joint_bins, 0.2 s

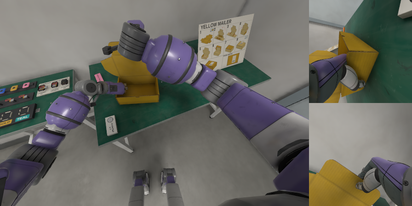R joints 84 11 -63 102 -4 -87 63, 611 47 1063, 54 0 -84, 84 1 54, 1, tips 15 37 124, 21 52 126, 4 54 124, -12 53 122. L joints 44 33 -25 90 62 -51 -96, 569 179 804, 68 7 -73, 3 99 13, 6, tips 14 -35 124, 21 -57 125, 4 -57 124, -13 -53 122. Torso joints 447. Base. Head -4 59. Camera 146 -5 1316, 52 -4 -86, -7 -100 0

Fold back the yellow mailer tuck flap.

113 136 109 140 72 140 151 0 129 136 124 127 123 126 128 125 127 128 127 127 128 128 128 128 128 128 128 0 128 125 128 128 129 128 128 128 128 128 128 128 128 128 128 128 128 128
